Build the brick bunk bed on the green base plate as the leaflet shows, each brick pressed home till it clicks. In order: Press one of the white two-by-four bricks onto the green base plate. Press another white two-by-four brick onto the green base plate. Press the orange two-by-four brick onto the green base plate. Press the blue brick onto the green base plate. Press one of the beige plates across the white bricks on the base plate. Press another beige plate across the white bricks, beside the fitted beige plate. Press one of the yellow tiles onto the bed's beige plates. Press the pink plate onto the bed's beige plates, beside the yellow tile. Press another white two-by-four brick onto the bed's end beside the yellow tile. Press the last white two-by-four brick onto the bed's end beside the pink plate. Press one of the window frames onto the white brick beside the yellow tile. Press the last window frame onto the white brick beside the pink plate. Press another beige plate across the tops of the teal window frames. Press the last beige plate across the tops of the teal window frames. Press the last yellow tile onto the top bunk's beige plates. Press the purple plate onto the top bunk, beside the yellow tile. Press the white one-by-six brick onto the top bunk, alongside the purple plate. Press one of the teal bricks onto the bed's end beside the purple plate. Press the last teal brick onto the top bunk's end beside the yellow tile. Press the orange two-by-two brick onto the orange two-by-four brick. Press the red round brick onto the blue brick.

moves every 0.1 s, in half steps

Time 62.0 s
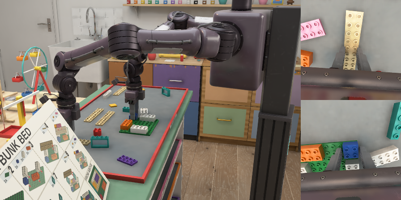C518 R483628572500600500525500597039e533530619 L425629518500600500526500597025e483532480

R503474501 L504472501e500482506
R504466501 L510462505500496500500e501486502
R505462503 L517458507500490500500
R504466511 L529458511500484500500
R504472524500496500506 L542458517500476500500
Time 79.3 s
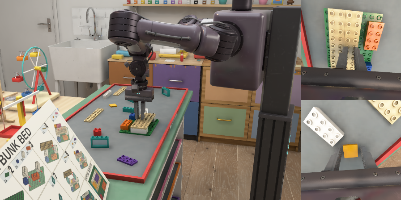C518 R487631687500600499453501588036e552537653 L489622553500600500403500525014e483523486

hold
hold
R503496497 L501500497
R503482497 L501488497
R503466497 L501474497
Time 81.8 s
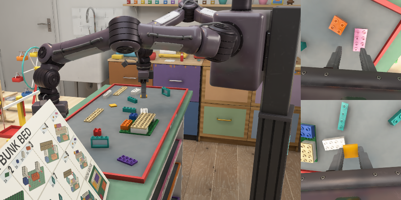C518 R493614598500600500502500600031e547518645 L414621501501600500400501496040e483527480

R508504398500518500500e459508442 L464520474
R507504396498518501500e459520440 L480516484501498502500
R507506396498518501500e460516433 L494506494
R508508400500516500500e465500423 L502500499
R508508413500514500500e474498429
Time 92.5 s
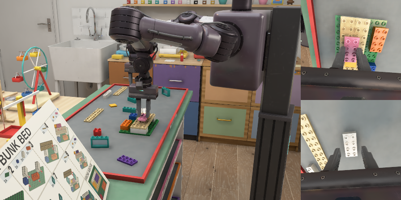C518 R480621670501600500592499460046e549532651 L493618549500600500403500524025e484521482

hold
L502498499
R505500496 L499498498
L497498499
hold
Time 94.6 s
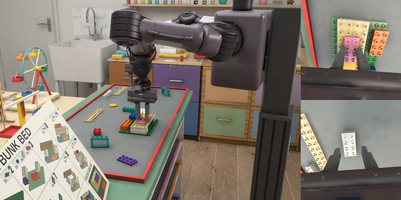C518 R480621670500600500592500460046e549532651 L492622548499600500403499525025e484523482

L501524497
hold
hold
R501512502 L501512497
R502522506500498500500 L501504497
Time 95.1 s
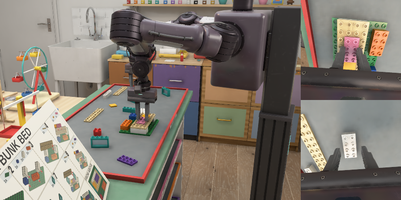C518 R480624670501600500592499461046e549533650 L492622548500600500403500525025e484523481

R501526504 L501502497
R503524501
R505520496
R504512499
R504504499
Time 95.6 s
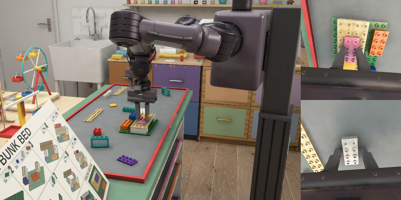C518 R480629671500600500592499461046e548536650 L492622548500600500403500525025e484523481

hold
hold
R504500499500500500475 L501502497500500500510
L501502497500500500509
hold
R503498497
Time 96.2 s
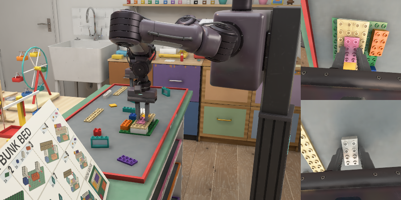C518 R480629671500600500592499461031e548536650 L492622548500600500403500525025e484523481

hold
L504502499
R504496499 L502494499
R504486499 L502480499
R506474498 L502466499
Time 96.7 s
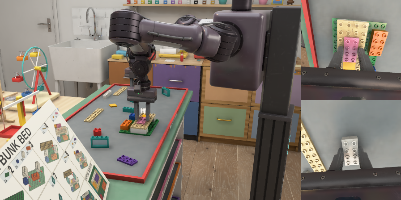C518 R480628671501600500592499461030e548536650 L492620548500600500403500525034e484522481

R507464489501496502500 L494464496500498500500
R507458478500492500500 L484472491500496500510e507484489
R509456463500484500500 L467480484500494500500
R510458450500476500500 L449486475500490500500
R514464434500470500500e510466505 L437492469500488500500
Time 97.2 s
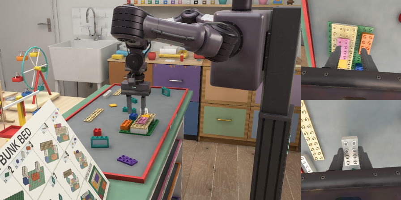C518 R481617663500600500596500473030e553528654 L485613544500600500402500520044e487519475

R515470425500466500500 L426496464500486500500
R515476421500464500500 L422498463500486500500
R515482421499462498500 L422500463500486500500
R514486423499462498500 L424504462499484503500
R514488422498464501500 L424506462499484503500e500500500
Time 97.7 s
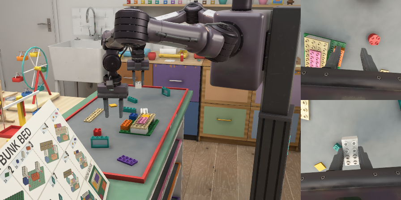C518 R485611642500600501600500508030e555521654 L463613534500600500400500506044e489521469

R515492421498464501500 L432504468501488502500
R514496423500464500500 L445502476501490502500
R514496423500462500500 L464504482500492500500
R514498422498462501500e479490475 L480504490
R514500423498464501500e478490474 L492500496499498503500
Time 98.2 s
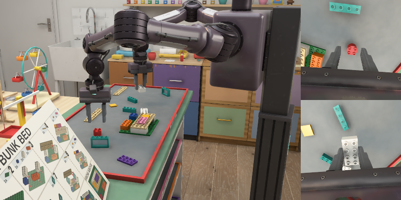C518 R488610620500600500590500543030e552518651 L449615527501600500400501498044e489522469

R517502425500464500500
R516504423500464500500
R514504423500464500500 L502498499500500500500
R514506423498462501500
R514506423498462501500
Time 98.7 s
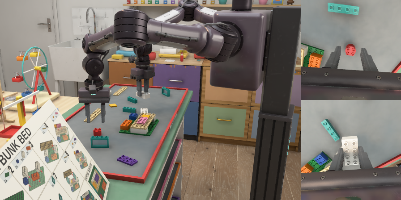C518 R492612598500600500570500572030e546517643 L449615527500600500400500497044e488522469

R516508423500464500500
R516508423500464500500
R514508423500464500500
R513508426500464500500e476496449
R514508434498468501500
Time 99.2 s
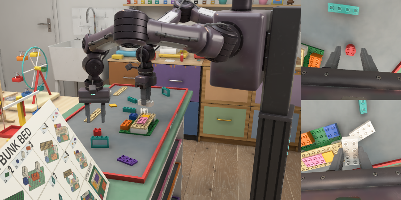C518 R496614576500600500540500592030e539517630 L449615527500600500400500497044e488522469

R511508446498474501500
R509510463500482500500
R506510479500490500500
R503510490
R503508497500498500500
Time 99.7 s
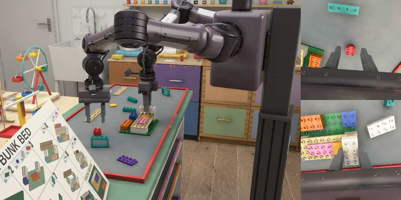C518 R497617567500600500526500597030e536518623 L449615527500600500400500497044e488522469

hold
R503500501
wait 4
L503498503
R501498504
hold
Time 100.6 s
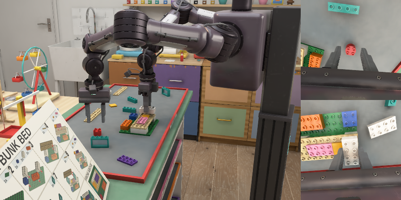C518 R497618567500600500525500597030e536518623 L449615528500600500400500497044e488522470

hold
hold
R505504503
R506510504
R506508504
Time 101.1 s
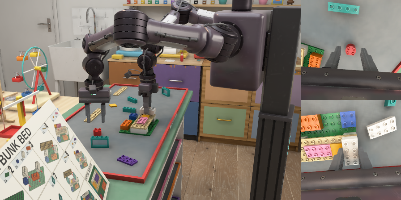C518 R497619568500600500525500597030e536519623 L449615528500600500400500497044e488522470

R505504503
R502502499
R502502499
R504504499
R504506499
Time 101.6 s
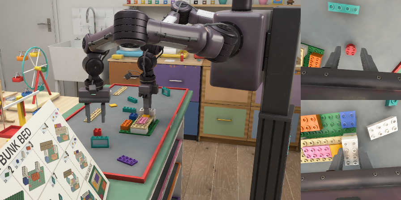C518 R497620568500600500525500597030e536520623 L449615528500600500400500497044e488522470

R503510501
R503518501
R503524501
R503528501
R503524501
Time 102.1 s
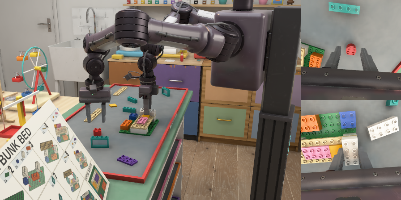C518 R497621568500600500525500597030e536520623 L449615528500600500400500497044e488522470

hold
hold
R503512501
R504504501500500500510
R504502501500500500509
hold
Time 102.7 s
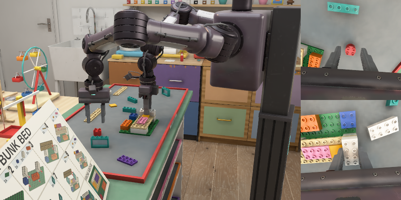C518 R497621568500600500525500597030e536520623 L449615528500600500400500497044e488522470

hold
hold
hold
R503494501
R503468501
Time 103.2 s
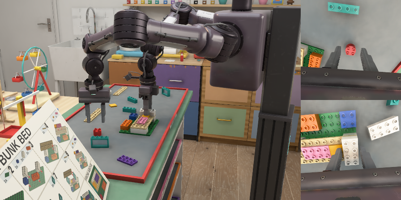C518 R497621568500600500525500597039e536520623 L449615527500600500400500497044e488522470

R503444503 L505498503500500500503
R506444511500502500500 L511494509
R508456523500506500490 L519492519
R512466542498510501500 L527490535
R519474563500514500500 L538488550
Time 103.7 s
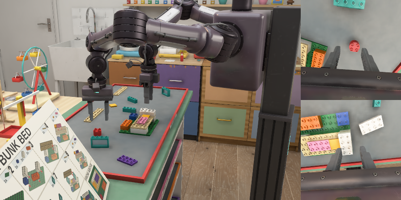C518 R499609573500600500529500596039e540513630 L452614532500600500400500497047e488521471

R523484581500518500500e534486558 L552486565e488490540
R526490590500522500500e543490566 L559488573e485488549
R528496596500522500500e548498566 L560488579e483492556
R528500596500522500500 L562488578e488484563
R528504594500524500500 L562488578e492476570
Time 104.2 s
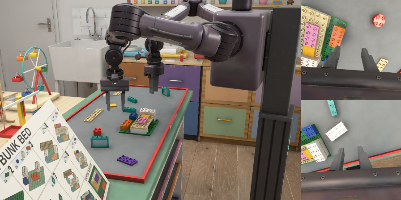C518 R505606598499600500548501588029e553511649 L467611552500600500400500497047e484518484

R528508594500522500500 L562490576e495482571
R526510597502522499500 L562494576e495494571
R526512595502524499500 L562496578e496500575
R528514594500522500500 L560500577502498499500e500506580
R528514594500522500500 L559508575e504508579
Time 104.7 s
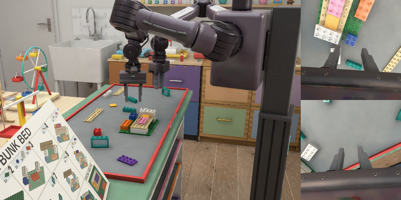C518 R512610625500600500566500575029e570514663 L483610574500600500400500496047e483515505

R526514595500522500500 L552514565
R526514595500522500500 L543518553
R525514593502524499500 L529528537500500500500
R525514591502524499500 L520536521
R523512579500520500500 L508536506
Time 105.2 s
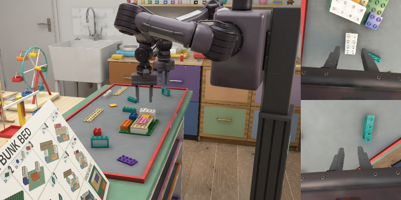C518 R518614652500600500581500558029e585519671 L494617588500600500400500496047e484520520

R519510563500516500500e523504507 L502532499
R515508544502510499500e511500502 L499518498
R506504525503506501500 L501504496
R504502511
hold
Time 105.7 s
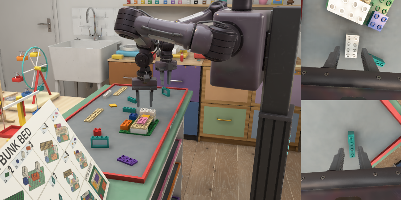C518 R521616663499600500586501551029e590520673 L494621588500600500400500496047e484523521

hold
hold
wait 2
R500498494 L501500496
L500500494
hold
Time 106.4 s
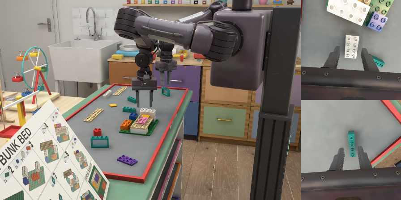C518 R521616663499600500586501551029e590520673 L494621588500600500400500496047e484523520

R501498496
hold
hold
L500506500
L499516503
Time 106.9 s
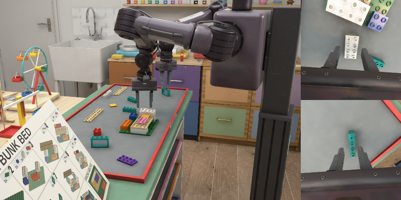C518 R521616663499600500586501551029e590520673 L493622588500600500400500496047e484523520

L499524503
L500524500
L501520496
L501512496
R501498497 L501506497
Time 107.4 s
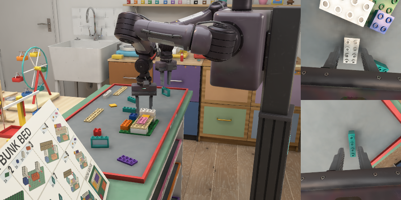C518 R521616663499600500586501551029e590520673 L493628588500600500400500496047e484526522

hold
hold
L501498497500500500474
hold
hold
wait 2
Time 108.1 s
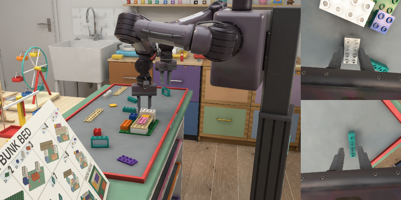C518 R521616663499600500586501551029e590520673 L493628588500600500400500496031e484527522

hold
hold
hold
L501494497
L501478497e502484499
L499460498e503474497
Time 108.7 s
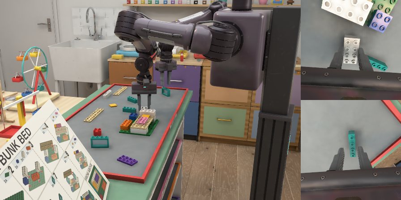C518 R521616663499600500586501551029e590520673 L493625588500600500400500496031e484525522

R501498497 L501446497e504468494
L502440493500502500500
L500438487500510500500
L499442479500518500500
L499450471500528500500
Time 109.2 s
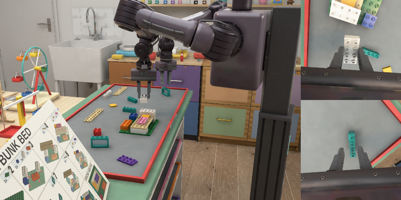C518 R521616663499600500586501551029e590520673 L493609585500600500400500507031e485516517

L499458465500534500500e509456470
L498468463500536500500e511452471
L497476461500536500500e509466470
L498482463499536498500
L498486463499536498500
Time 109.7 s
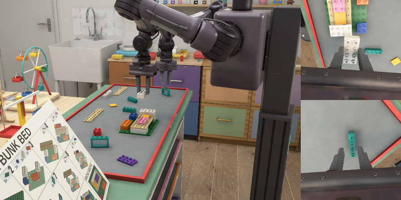C518 R521617663499600500586501551029e590520673 L492601576500600500409500541031e487506507

L498492463500536500500
L500496462500536500500
L500500462500536500500
L498502463500536500500
L496504463501536502500
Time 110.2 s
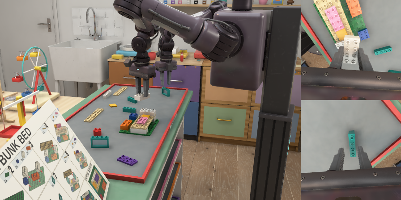C518 R521616663499600500586501551029e590520673 L492601566500600500429500570031e487504497

L498506463501536502500
L500510462500536500500
L498510463500536500500
L498510463500536500500
L500512462500536500500
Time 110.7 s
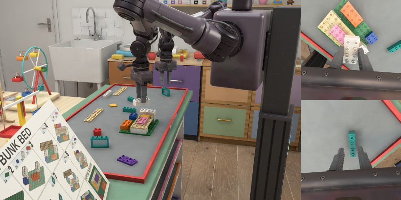C518 R521616663499600500586501551029e590520673 L491604556500600500458500591031e488505488

L499514465500536500500
L499514465498536501500
L498514463498536501500
L498514463500536500500
L498516463500536500500
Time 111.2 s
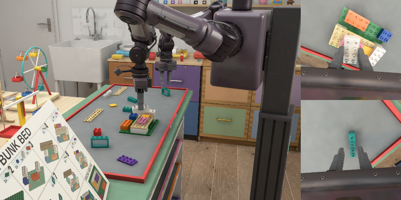C518 R521616663499600500586501551029e590520673 L490609546500600500492500600031e489507480

L500516462501536502500
L500516464501536502500e500530464
L499516466500534500500e499538465
L499516471500528500500
L499514479500520500500
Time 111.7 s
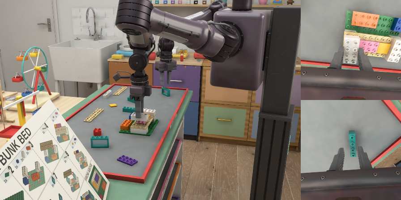C518 R521616662499600500586501551029e590520673 L490614537500600500523500597031e490513470

L501514491
L501512497500502500500
hold
hold
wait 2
L502500499
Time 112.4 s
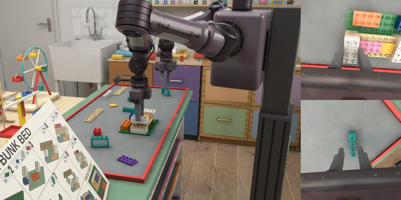C518 R521616662499600500586501551029e590520673 L490616537500600500525500597031e490514470

hold
hold
L499506498
L499512496e494518502
L499512498e493522498
L501508497e496516499
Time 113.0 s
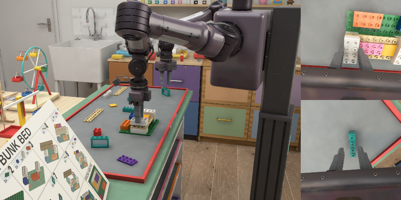C518 R521616663499600500586501551029e590520673 L489618536500600500525500597031e489517469

L502504499
L503502501
L502502499
L502504499
L502510499
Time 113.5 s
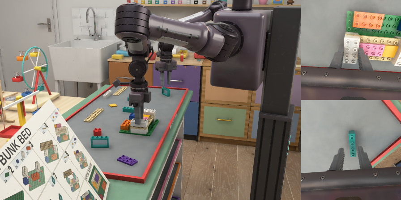C518 R521616663499600500586501551029e590520673 L489619536500600500525500597031e489518470

L502518499
L502524499
L502526499e493522504
L502524499
hold
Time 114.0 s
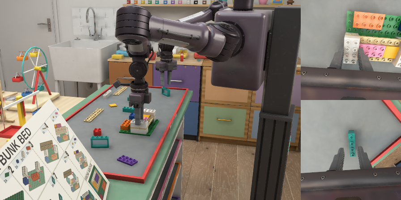C518 R521616662499600500586501551029e589520673 L489620536500600500525500597031e489520470

hold
R500512500500502500500 L501512497
R503526501500504500500 L501502497
R505530503 L502500499
R504528499
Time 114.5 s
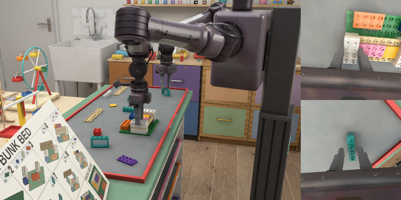C518 R521621663499600500587500549029e589522673 L489620537500600500525500597031e489520469

R503520497500500500500
R504514499
R502506499
hold
hold
R501498497500500500478 L502500499502502499510
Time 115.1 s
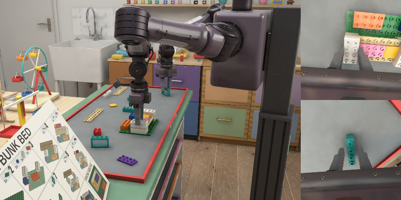C518 R522625663500600500587500549029e588523673 L489620537500600500525500597031e489520470

hold
hold
hold
hold
L501500497
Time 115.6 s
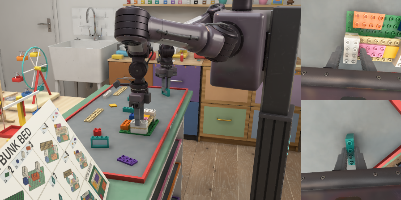C518 R522625663500600500587500549015e588523673 L489620537500600500526500597041e489520469

R502500499
hold
R502492499 L502486499
R502480499 L502464499
R500468494 L496454499
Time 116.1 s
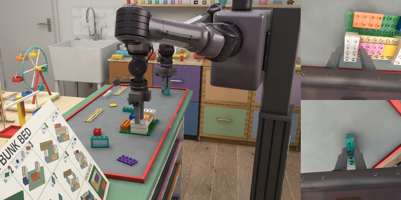C518 R521623663500600500587500549014e589523673 L489616536500600500526500597041e490519468

R499462484500496500500 L485462501500502500500
R493458467500492500500 L467476503500506500504
R486458448500488500500 L447486505500510500500
R481462431500484500500e465474484 L426496506498514501500e491490524
R477466415500478500500 L408502508498516501500e486490534
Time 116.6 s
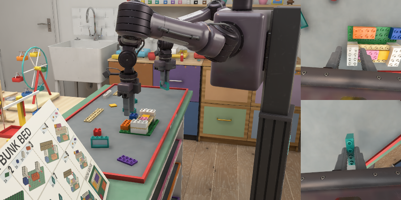C518 R518612652499600500582501557014e586517671 L477610538500600500533500594041e490516469

R477472407499476498500 L399506509500518500500e484496539
R476478405500478500500 L399510509500518500500e483500544
R478482404500478500500 L406510511501516502500e483504548
R479484406500476500500 L421510510501514502500e484504548
R479488406500476500500 L441510505501512502500
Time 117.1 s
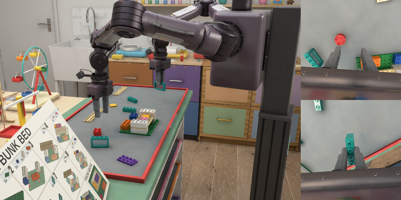C518 R512606625500600501567500574014e571512663 L450613540501600500547500588045e486516481

R478492404498478501500 L461510503501508502500
R476494405498478501500 L480506503
R477496407500476500500
R477498407500476500500
R479500406498478501500e443500437
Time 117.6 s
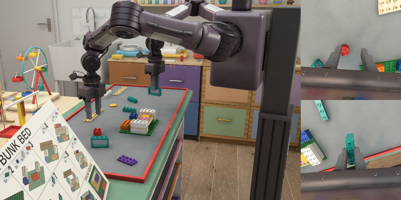C518 R505605599500600501549499587014e553511649 L444615541500600500551500586045e484517484

R477502407498478501500e447498431 L502498499
R477502408500478500500
R479504414501478502500
R483504425499482503500 L503498501
R488506445498486501500
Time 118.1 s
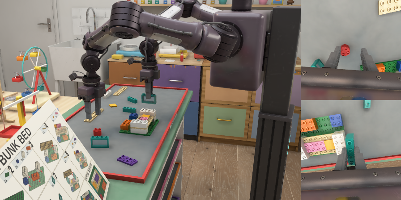C518 R498607574500600500530500595014e541512630 L444615541500600500550500586045e485517484

R493508467498490501500
R498510482
R502510493500498500500
R503508501
hold
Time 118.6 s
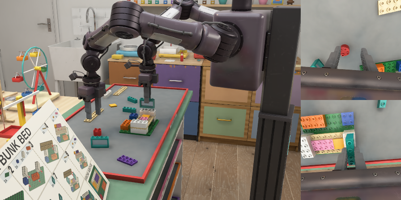C518 R497609569500600500525500597014e538513625 L444615541500600500550500586045e484517484

hold
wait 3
R506498504 L505498503
hold
hold
hold
